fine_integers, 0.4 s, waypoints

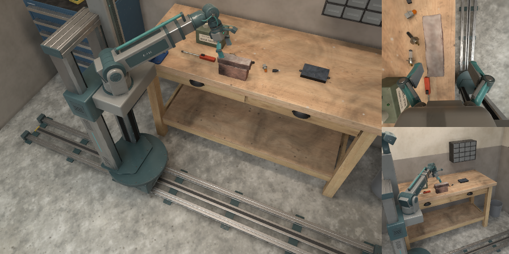R 496 379 190, 38 1 -92, 2 -100 0, 96. Base. Camera 953 -863 1291, -30 52 -80, 90 44 -5
49641,37929,18987,-30744,-351,-6099,9566,0,0,0

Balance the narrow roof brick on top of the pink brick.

done
